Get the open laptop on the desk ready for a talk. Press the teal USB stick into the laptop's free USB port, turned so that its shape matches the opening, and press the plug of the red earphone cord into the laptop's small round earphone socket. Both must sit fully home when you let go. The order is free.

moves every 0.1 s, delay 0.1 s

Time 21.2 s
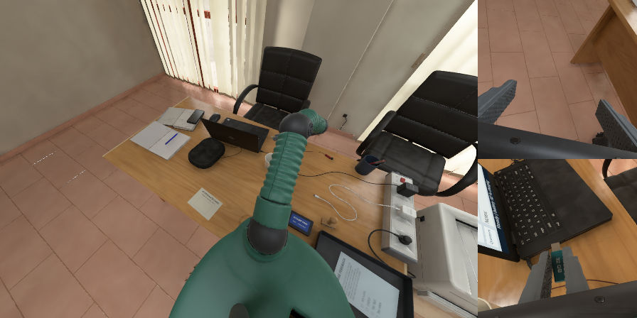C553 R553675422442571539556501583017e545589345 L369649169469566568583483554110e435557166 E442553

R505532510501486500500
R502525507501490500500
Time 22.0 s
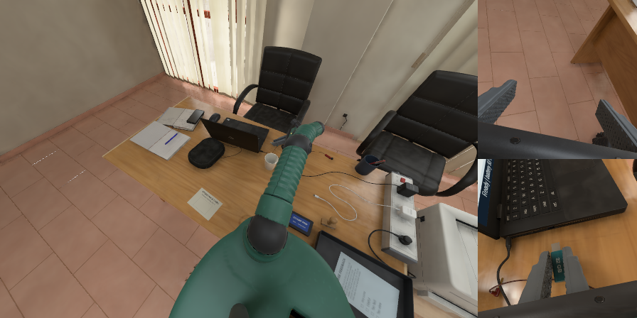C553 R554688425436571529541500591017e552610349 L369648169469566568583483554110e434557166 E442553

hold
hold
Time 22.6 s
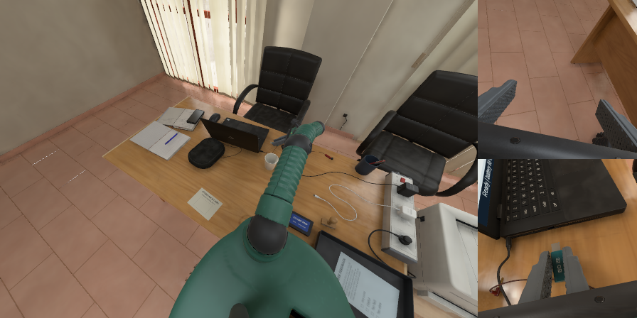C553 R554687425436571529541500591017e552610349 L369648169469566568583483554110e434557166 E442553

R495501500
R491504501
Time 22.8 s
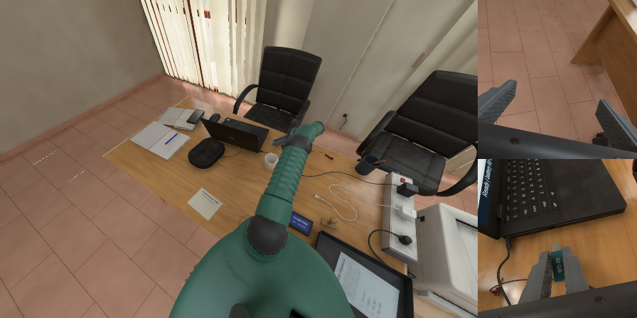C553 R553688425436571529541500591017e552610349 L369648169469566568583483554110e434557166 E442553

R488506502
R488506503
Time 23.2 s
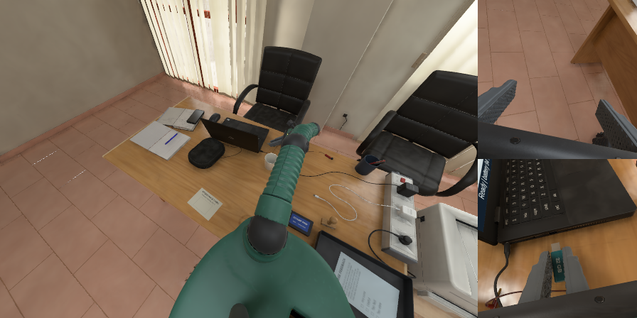C553 R548691427436571529541500591017e549610350 L369648169469566568583483554110e434557166 E442553

R491500502
R494498501
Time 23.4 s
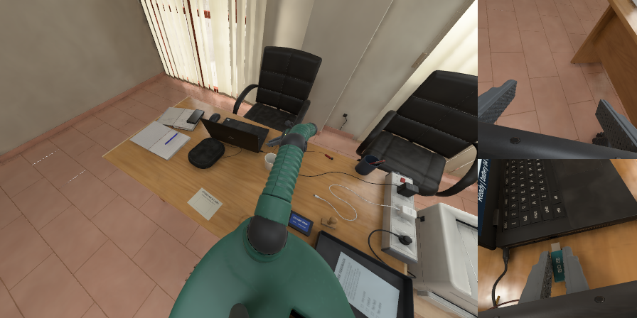C553 R546691427436571529541500591017e548610350 L369648169469566568583483554110e435557166 E442553

R495498501
R495498502
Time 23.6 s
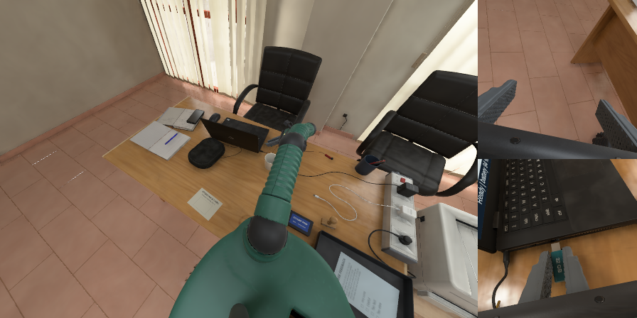C553 R545691428436571529541500591017e548609351 L369648169469566568583483554110e434557166 E442553

R495498502
R496499501
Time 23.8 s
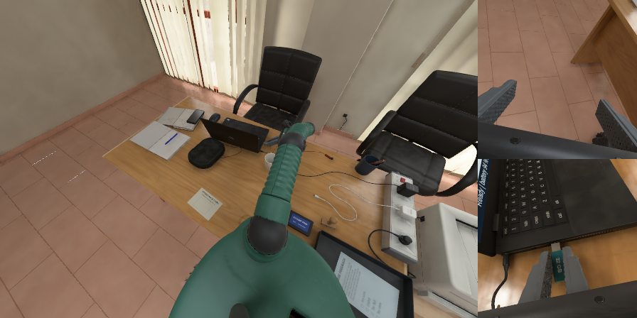C553 R544691428436571529541500591017e547609351 L369648169469566568583483554110e434557166 E442553

hold
hold
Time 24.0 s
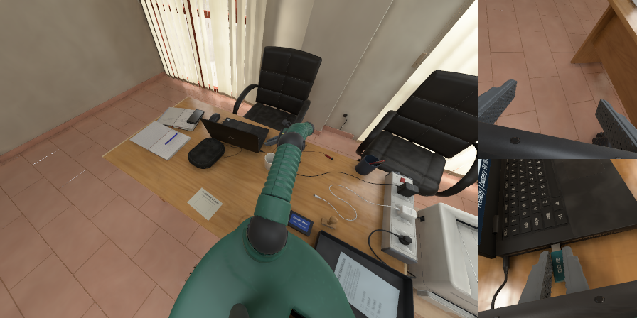C553 R543691429436571529541500591017e547609351 L369648169469566568583483554110e434557166 E442553

hold
R497498500
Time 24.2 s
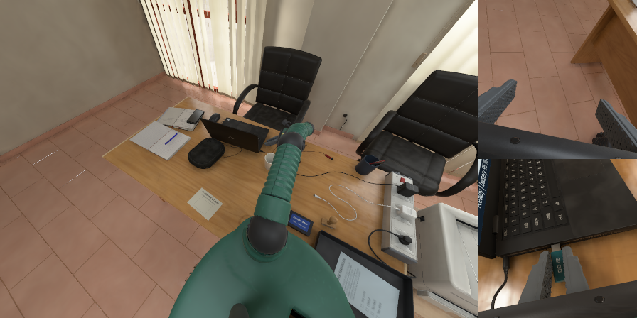C553 R543691429436571529541500591017e547609351 L369648169469566568583483554110e434557166 E442553

R495498501
R494498502
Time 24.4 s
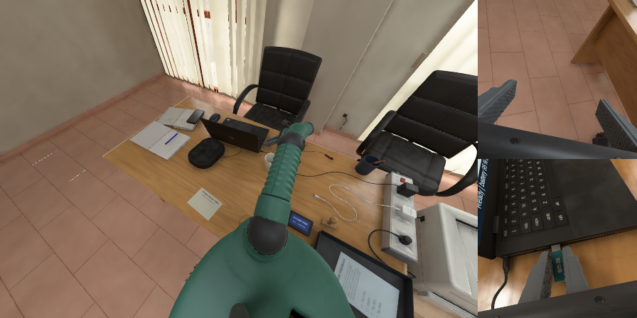C553 R543691429436571529541500591017e546609351 L369648169469566568583483554110e434557166 E442553

R493498502
R493498502
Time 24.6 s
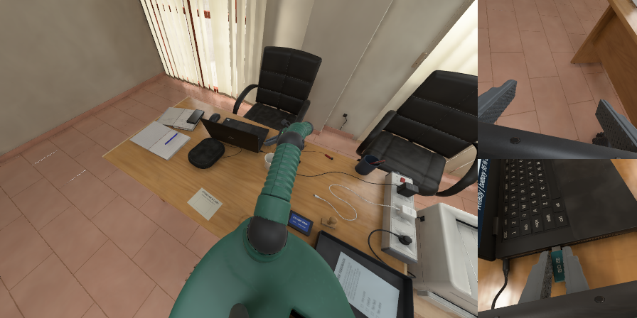C553 R542691429436571529541500591017e546609351 L369648169469566568583483554110e434557166 E442553

R492498503501500501500
R492498503
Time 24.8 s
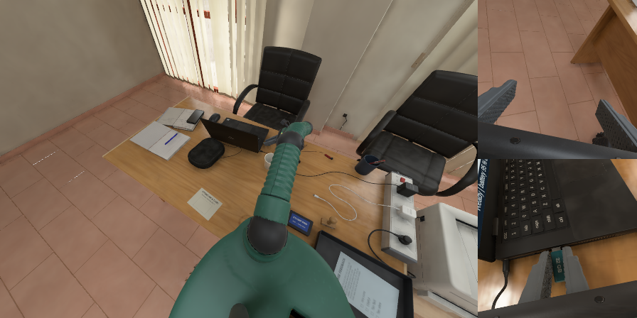C553 R542691429436572529541500591017e545609352 L368648169469566568583483554110e434557166 E442553

R491498503
R492498503
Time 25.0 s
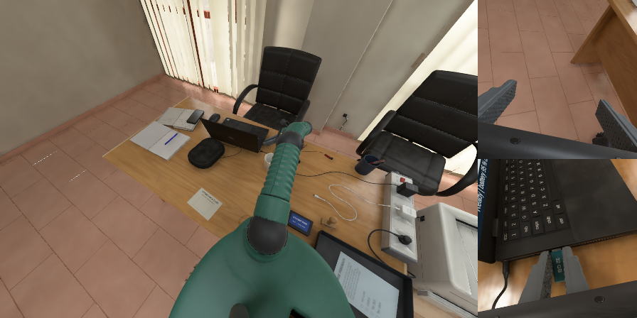C553 R541691430436571529541500591017e545609352 L368648169469566568583483554110e434557166 E442553

R492498503
hold
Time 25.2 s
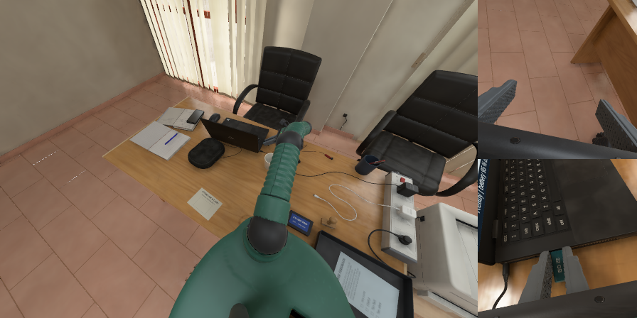C553 R541691430436572529541500591017e544609352 L368648169469566568583483554110e434557166 E442553

hold
hold
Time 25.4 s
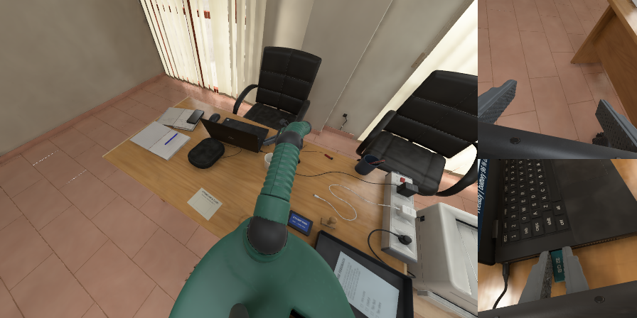C553 R540691430436572529541500591017e544609352 L368648169468566568583483554110e434557166 E442553

R496498501
R498498500
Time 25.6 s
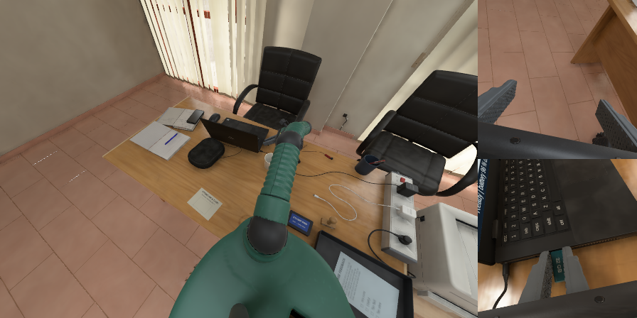C553 R541691430436571529541500591017e545609352 L368648169469566568583483554110e434557166 E442553

R500498499
R502498498
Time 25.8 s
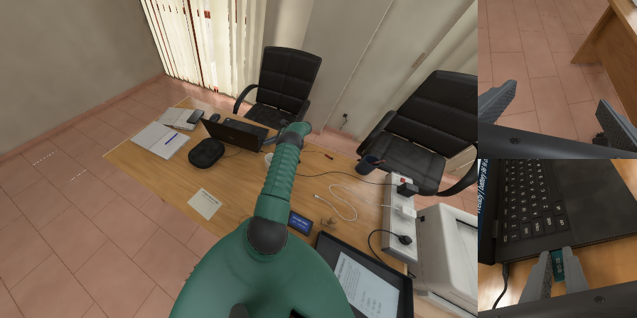C553 R541691430436571529541500591017e545609351 L369648169469566568583483554110e434557166 E442553

hold
hold
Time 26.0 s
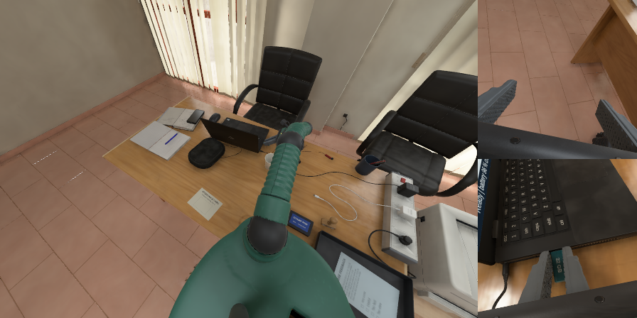C553 R541691429435571529541500591017e546609351 L369648169469566568583483554110e435557166 E442553

hold
R502498498500500500510
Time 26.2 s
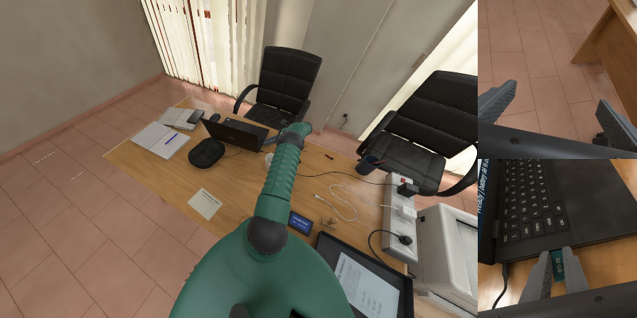C553 R541691429435570529541500591017e546609351 L369648169469566568583483554110e435557166 E442553

hold
hold
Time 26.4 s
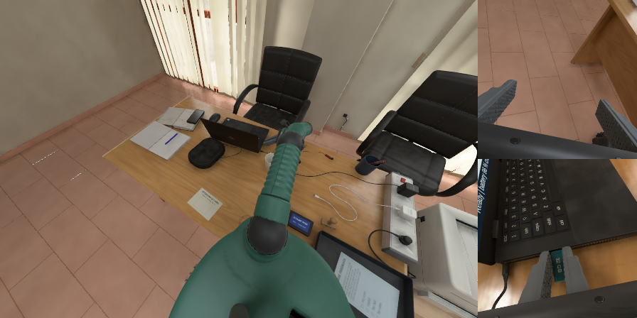C553 R542692429435570529541500591027e546609351 L369648169469566568583483554110e435557166 E442553

hold
R500498499
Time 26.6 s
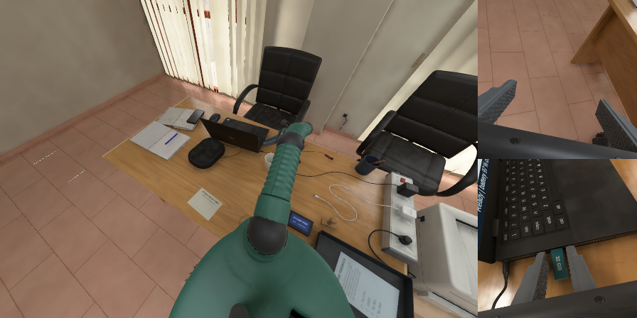C553 R542691429435570529541500591027e546609351 L369648169469566568583483554110e434557166 E442553

hold
hold
